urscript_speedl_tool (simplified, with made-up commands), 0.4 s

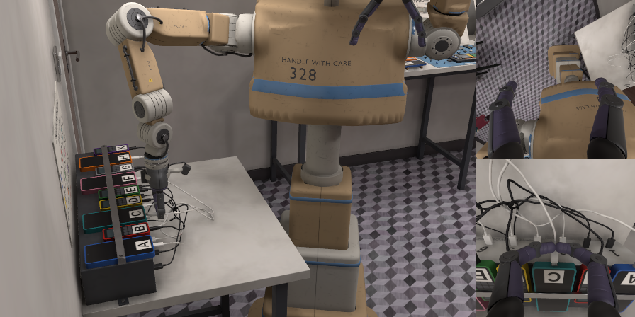R -219 771 1239, -3 100 -1, 27 0 -96, 0, tips 0 -8 131, 0 6 132. L 328 311 1220, 0 100 0, -99 0 15, 126, tips 0 75 146, 0 -74 147. Base. Camera 870, -1 44 90, 100 2 0

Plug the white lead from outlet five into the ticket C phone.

right: speedl(in_tool([-0.019, -0.001, -0.011, 0.00, 0.00, 0.00]), a=5)
right: rq_move(255)
right: set_thumb([0.000, 0.003, -0.002])
right: set_index([0.000, 0.000, 0.000])
left: speedl(in_tool([-0.001, -0.002, 0.000, 0.00, 0.00, 0.00]), a=5)
left: rq_move(0)
left: set_thumb([0.000, 0.000, 0.000])
left: set_index([0.000, 0.000, 0.000])
set_base([0.000, 0.000, 0.000])
